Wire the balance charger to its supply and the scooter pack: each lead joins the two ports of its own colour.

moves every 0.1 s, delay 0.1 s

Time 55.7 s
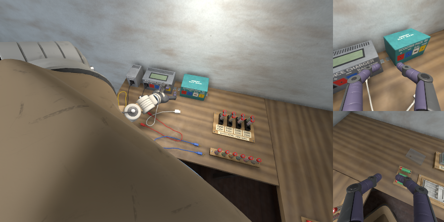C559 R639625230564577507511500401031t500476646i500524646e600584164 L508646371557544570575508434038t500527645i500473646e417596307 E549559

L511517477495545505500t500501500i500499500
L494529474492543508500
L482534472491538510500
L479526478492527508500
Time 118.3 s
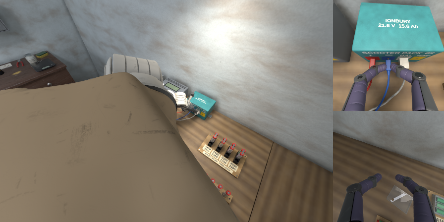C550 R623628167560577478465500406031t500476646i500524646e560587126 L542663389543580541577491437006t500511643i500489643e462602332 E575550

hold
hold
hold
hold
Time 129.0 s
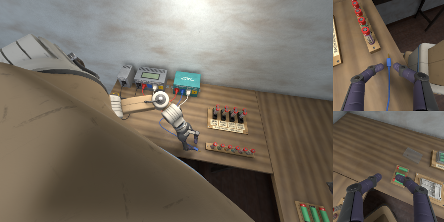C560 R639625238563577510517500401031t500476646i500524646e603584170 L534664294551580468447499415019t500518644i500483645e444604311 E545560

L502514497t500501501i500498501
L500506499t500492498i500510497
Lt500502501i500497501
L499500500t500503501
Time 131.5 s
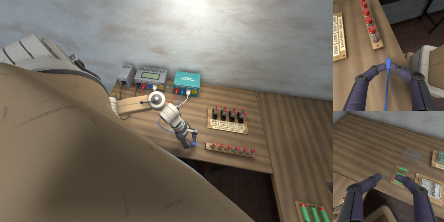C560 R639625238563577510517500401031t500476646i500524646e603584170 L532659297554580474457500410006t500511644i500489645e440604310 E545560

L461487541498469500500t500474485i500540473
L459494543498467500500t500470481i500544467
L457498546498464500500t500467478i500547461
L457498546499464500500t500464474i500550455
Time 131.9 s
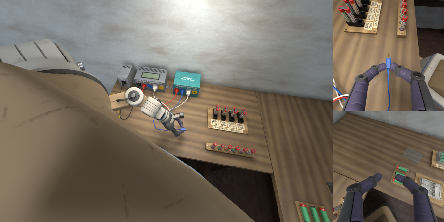C560 R639625238563577510517500401031t500476646i500524646e603584170 L516654315560580497500497400006t500511644i500489645e421599306 E545560

L458498546499464500500
L458498546499464500500
L459499546499465499500t500465475
L459499546500465499500
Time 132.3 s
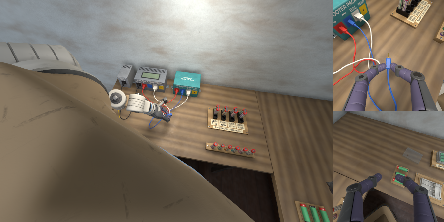C560 R639625238563577510517500401031t500476646i500524646e603584170 L501654333556580522544494410006t500511644i500489645e408594297 E545560

L459498546500464499500
L458498547499463500500
L460501549499464499500
L462504552500466499500e516512500
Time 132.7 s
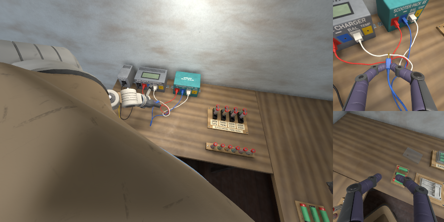C560 R639625238563577510517500401031t500476646i500524646e603584170 L484653353540580545581492443006t500511644i500489645e406594289 E545560

L469510550500471499500e519513509
L476513546500476500500e522513515
L485512535500484500500e519509514
L492508522501491500500e513505511
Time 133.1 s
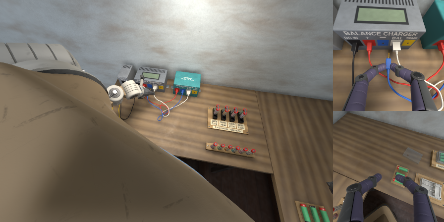C560 R639625238563577510517500401031t500476646i500524646e603584170 L470658376518580557598490484006t500511644i500489645e414599292 E545560

L496504510501496500500
Lt500467477i500549459
Lt500471482i500544467
Lt500476487i500538475
Lt500482491i500531482
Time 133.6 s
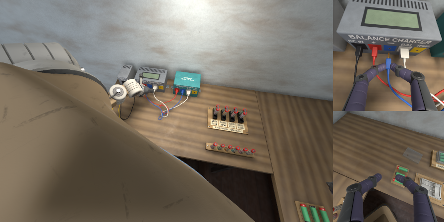C560 R639625238563577510517500401031t500476646i500524646e603584170 L468660380515580558599490489006t500511644i500489645e417600294 E545560

Lt500484493i500528485
Lt500483492
hold
hold
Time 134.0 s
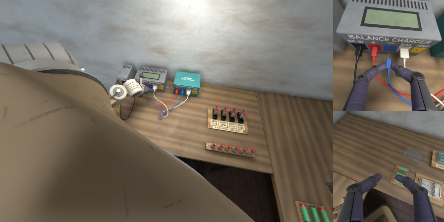C560 R639625238563577510517500401031t500476646i500524646e603584170 L468660380515580559599490489007t500512645i500489646e417600294 E545560

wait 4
L500498503
L501498506501501500500
L501498506501502500500
L501499505
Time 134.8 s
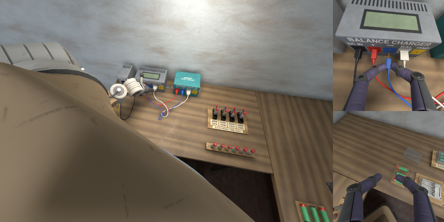C560 R639625238563577510517500401031t500476646i500524646e603584170 L469660381515579559599490488007t500512645i500489646e417600295 E545560

L501499505
L501498506
L501498507
L501498509t500480490i500530483
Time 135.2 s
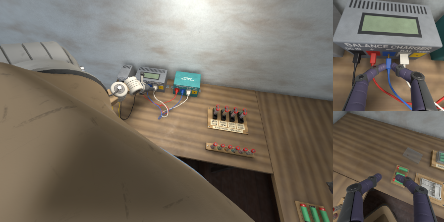C560 R639625238563577510517500401031t500476646i500524646e603584170 L469660384516579559599490487007t500512645i500489646e418600297 E545560

L501498511t500476487i500535478
L501499511t500473484i500539473
L501498512t500470481i500543467
L502498513t500466477i500547462
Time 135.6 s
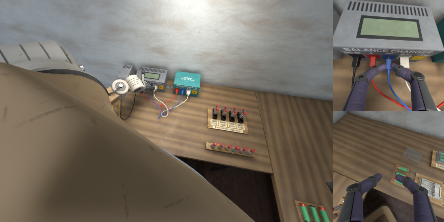C560 R639625239563577511517500401031t500476646i500524646e603584171 L470660387515580558599490487006t500511645i500489645e420601300 E545560

L501499514t500464473i500550456
L501499514t500464474
hold
hold
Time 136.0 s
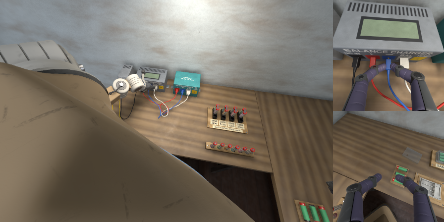C560 R639625239563577511517500401031t500476646i500524646e603584172 L470660388515580558599491487005t500511644i500489645e421601302 E545560

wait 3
L502499516
L502499517
L502500518
L502499518
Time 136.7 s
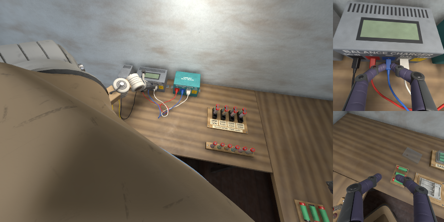C560 R639625239563577511517500401031t500476646i500524646e604584172 L470660389514580558599491488005t500511644i500489645e422601303 E545560

hold
hold
L501499516
hold
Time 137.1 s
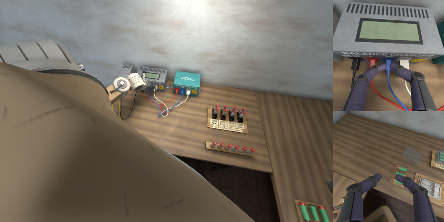C560 R639625239563577511517500401031t500476646i500524646e604584173 L470660389514581558599492487005t500511644i500489645e422601304 E545560

hold
hold
hold
hold
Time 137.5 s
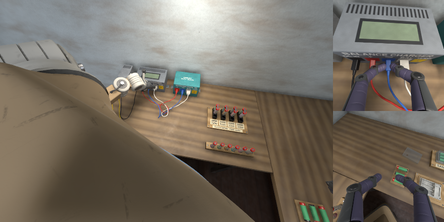C560 R639625239563577511517500401031t500476646i500524646e604584173 L470660390515580558599491487005t500511644i500489645e422601304 E545560

L500499507
L498499501t500472482i500541470e493498496
L498499500t500490495i500517493
L499499500t500501500i500499500
Lt500502500i500497500
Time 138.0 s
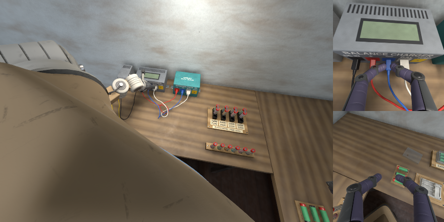C560 R639625239563577510517500401031t500476646i500524646e603584170 L470660387515580559599491487006t500512644i500489645e420600301 E545560

Li500498500
hold
hold
hold
L498490495501501500500
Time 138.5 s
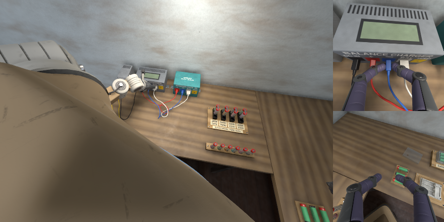C560 R639625238563577510517500401031t500476646i500524646e603584170 L470660387515579559599490487011t500514644i500487645e420600300 E545560

L496480490501503500500
L493473485502508500500
L490473481504514500500t500507501i500493501
L487483481507522499500t500509501i500491501e464479486
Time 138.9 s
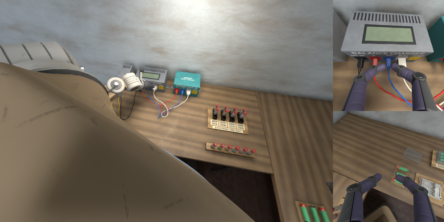C560 R639625238563577510517500401031t500476646i500524646e603584170 L468653384518578559598491482012t500514644i500486645e416599297 E545560

L485495482510529498500t500508501i500492501
L483501483511533497500t500505501
L482502483511535495500
L482502483510536494500i500498500
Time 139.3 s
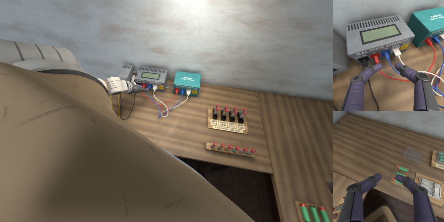C560 R639625238563577510517500401031t500476646i500524646e603584170 L463649377542570557584494446029t500523646i500478647e402589291 E545560

L483501483509537493500i500499500
L483501482508537492500
L482501481506537491500
L481501481503536493500
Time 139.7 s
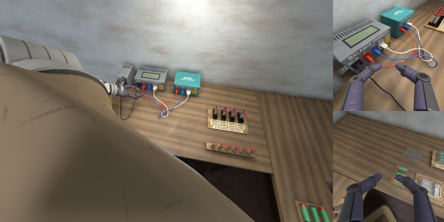C560 R639625238563577510517500401031t500476646i500524646e604584170 L457650369573559535544498410032t500524646i500476647e394578299 E545560

L481501480502535496500
L482500482501531499500
L483499485501526502500
L485499486501522503500
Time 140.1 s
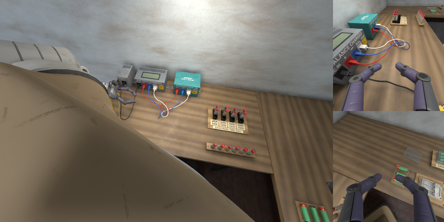C560 R639625238563577510517500401031t500476646i500524646e604584170 L450652360585552497497500400032t500524646i500476647e399570322 E545560

L487500484500521503500
L486500483500522503500
L486501483501522503500
L486501482501522504500
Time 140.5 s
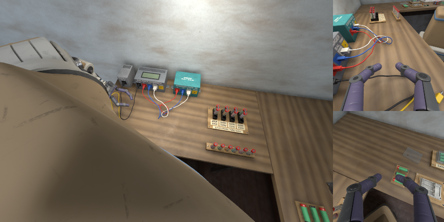C560 R639625238563577510517500401031t500476646i500524646e604584170 L445652354580555475470500405032t500524646i500476647e407565334 E545560

L484503480501524504500
L483506478502526504500
L483509477503528503500
L482513477503529503500
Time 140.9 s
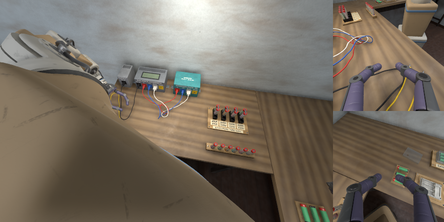C560 R639625238563577510517500401031t500476646i500524646e604584169 L437654346562560449437501423032t500524646i500476647e414564341 E545560

L484516479502527503500
L488511484502520503500
L492505489501513502500
L495500493501507501500
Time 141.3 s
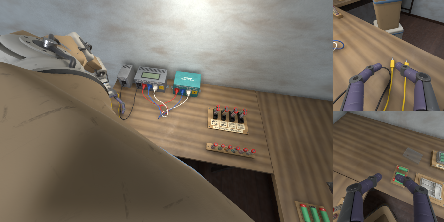C560 R639625238563577510517500401031t500476646i500524646e603584169 L430660337539563433413501450032t500524646i500476647e423566344 E545560

hold
hold
hold
hold
hold
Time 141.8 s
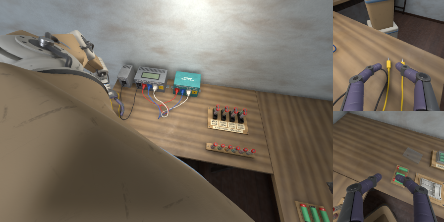C560 R639625238563577510517500401031t500476646i500524646e604584169 L429660336534564431410500456032t500524646i500476647e424565345 E545560

hold
L501498497
hold
L501498498
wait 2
L501504497t500499500i500502500
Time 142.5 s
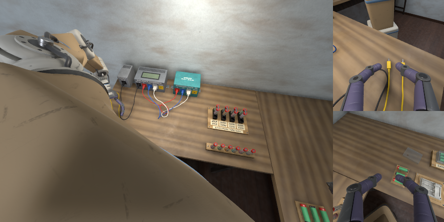C560 R639625238563577510517500401031t500476646i500524646e604584169 L429660336534564431410500456032t500524646i500476647e423565345 E545560

L502510495t500495499i500508498
L502517492t500499500i500502500
L503522491500500500500
L502520492t500494499i500507498
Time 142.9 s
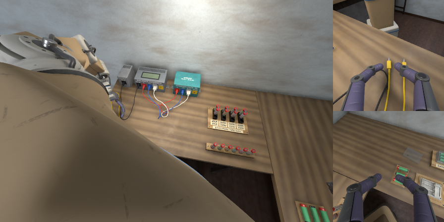C560 R639625238563577510517500401031t500476646i500524646e603584169 L430665334534564431410500456024t500522646i500481646e425569344 E545560

L502513494t500499500i500501500
L501507497t500492497i500512496
Lt500502501i500497502
L500499499
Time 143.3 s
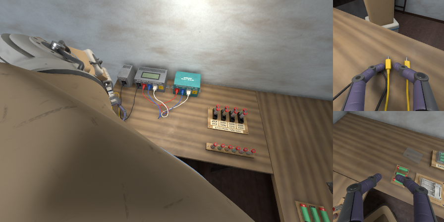C560 R639625238563577510517500401031t500476646i500524646e603584169 L430671332534564431410500456018t500519645i500484645e427578339 E545560

Lt500499502i500500502
Lt500497501i500503501
Lt500496500i500504500
Lt500495500i500505500
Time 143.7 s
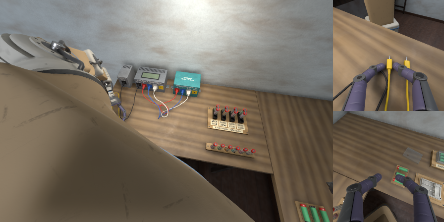C560 R639625238563577510517500401031t500476646i500524646e603584170 L430671332534564431410500456016t500518646i500485647e427577340 E545560

Lt500495500i500505500
Lt500494500i500505500
Lt500491496i500512495
Lt500476487i500533479
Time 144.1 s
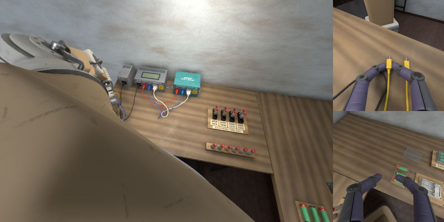C560 R639625238563577510517500401031t500476646i500524646e603584170 L430671332534564431410500456010t500515647i500488647e427577340 E545560

Lt500464475i500548459
Lt500461471i500550453
hold
Lt500463473i500551453
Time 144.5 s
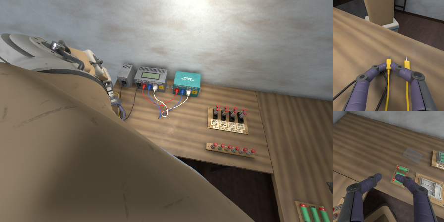C560 R639625238563577510517500401031t500476646i500524646e603584170 L430671332534564431410500456006t500512645i500490646e427577340 E545560

Li500551454
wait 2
L501491500
L503481501500498500500
L511468507500493499500t500465476i500549457
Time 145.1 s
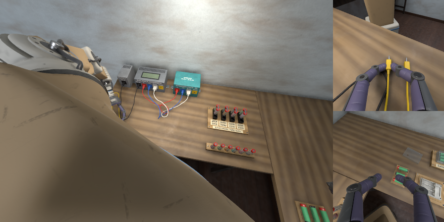C560 R639625238563577510517500401031t500476646i500524646e604584170 L431669333534564431410500455006t500512645i500490646e427576341 E545560

L522459514501487498500t500469481i500545465
L537464522502480497500t500468479i500547462
L547476528502473497500t500465476i500550456
L549487530502468496500t500463474i500551453
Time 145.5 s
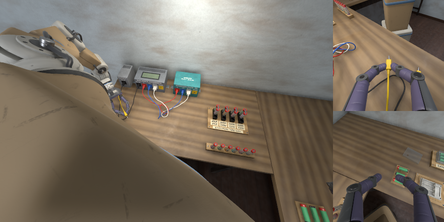C560 R639625238563577510517500401031t500476646i500524646e604584169 L443656340550564442423503437006t500512645i500490646e418559345 E545560

L545494530503464497500
L537496525503461498500
L530496519503459498500
L525497513503458497500
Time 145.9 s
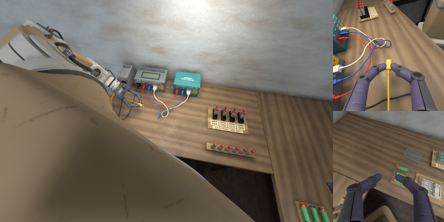C560 R639625238563577510517500401031t500476646i500524646e604584169 L461654353573564476463507407006t500512645i500490646e407556339 E545560

L521497510503458497500
L518498508502459498500
L518499508502460499500
L519500508502459500500
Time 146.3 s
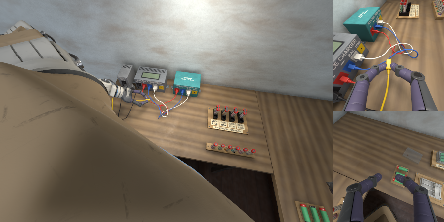C560 R639625238563577510517500401031t500476646i500524646e604584170 L469653358576563516512510401006t500512645i500490646e402555335 E545560

L519499508502460500500e506531491
L519499507502460501500
L521500508502460501500
L520502510502460501500
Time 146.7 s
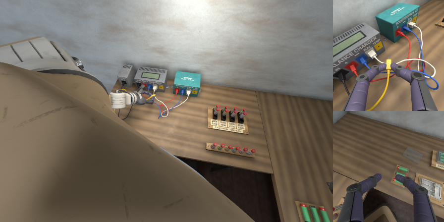C560 R639625238563577510517500401031t500476646i500524646e604584170 L478653365550562560569513429006t500512645i500490646e404566331 E545560

L521504513501461501500
L520511517500465502500
L518516521500470502500e563545482
L513516518500480501500e549526491
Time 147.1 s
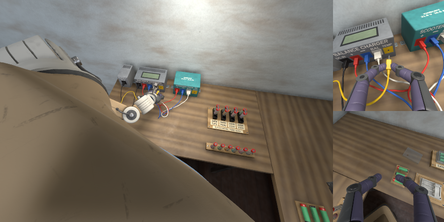C560 R639625238563577510517500401031t500476646i500524646e603584170 L485656372513562577595515472006t500512645i500490646e420591321 E545560

L508512513500488501500
L502506506500495501500
L500501501500498500500t500465476i500550455
Lt500469481i500546463
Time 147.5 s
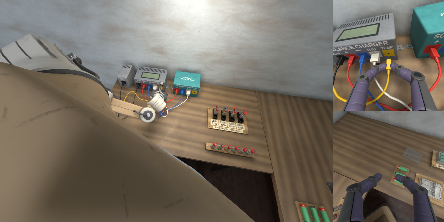C560 R639625238563577510517500401031t500476646i500524646e603584170 L488660378501562579598516487006t500512645i500490646e434599318 E545560

Lt500474486i500540472
Lt500480490i500533479
Lt500483492i500529483
L499499500t500482492
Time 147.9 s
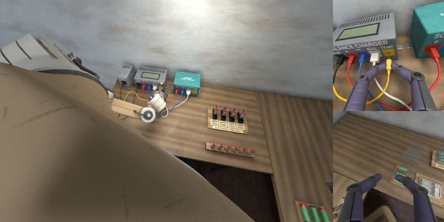C560 R639625238563577510517500401031t500476646i500524646e603584170 L488660377500562578598515487006t500513645i500490646e434599318 E545560

hold
hold
hold
L499499499
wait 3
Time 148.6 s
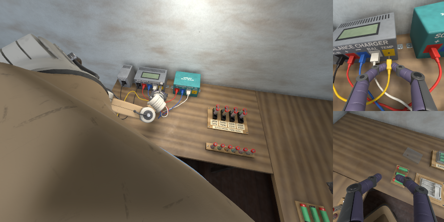C560 R639625238563577510517500401031t500476646i500524646e603584170 L488660378500562578598516487007t500513646i500490646e434599318 E545560

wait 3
L499499503501501500500
L499499506502502500500
L499499506
L500499506
L501499507
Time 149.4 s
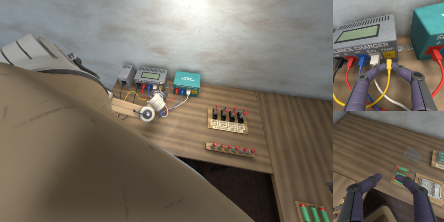C560 R639625238563577510517500401031t500476646i500524646e603584170 L488660380502561579598516486007t500513646i500490646e433598318 E545560

L501498509
L501498511t500476488i500533479
L501499512t500472484i500538473
L501498514501500499500t500469481i500542468
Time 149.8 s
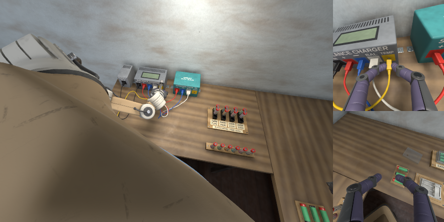C560 R639625238563577511517500401031t500476646i500524646e603584170 L488661383502561579598516485007t500513646i500490646e434598320 E545560

L501498515t500466478i500546463
L501499512t500463474i500549458
L501499513t500462473i500550455
hold
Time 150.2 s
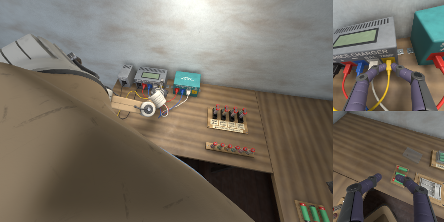C560 R639625239563577511517500401031t500476646i500524646e603584171 L489660385502561579598516485006t500512645i500490645e434598321 E545560

hold
hold
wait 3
L499499506
L498499501t500470482i500542470
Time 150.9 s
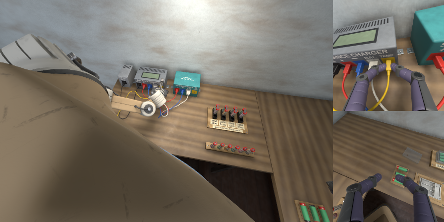C560 R639625239563577511517500401031t500476646i500524646e604584172 L489661385502561579598516485005t500512644i500490645e434598321 E545560

L498499500t500489495i500517493
Lt500501500i500499500
Lt500503500i500498500
Li500498500
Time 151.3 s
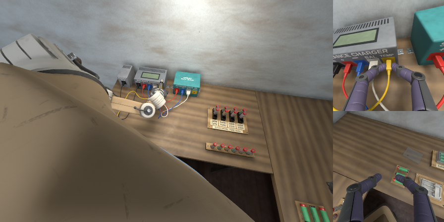C560 R639625238563577510517500401031t500476646i500524646e603584170 L488660384502561580598516486007t500513645i500489646e434598319 E545560

Li500498500
hold
hold
L498489495500501500500i500497501e495495506
L495479490500503500500t500506500i500490501
